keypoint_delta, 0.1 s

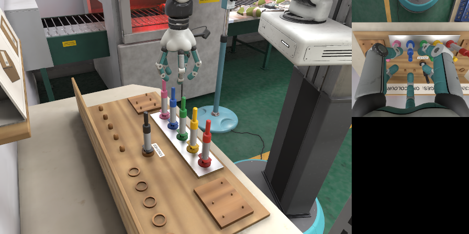R 10 362 773, 0 100 0, -45 0 -89, 63, tips 0 -40 147, 37 -12 147, 23 32 146, -23 32 146, -37 -12 146. Base. Camera 588, 1 56 83, 100 -1 0

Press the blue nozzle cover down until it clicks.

R517461509504499505500500497t500500500i500500500m500500500r500500500l500500500 B500500500
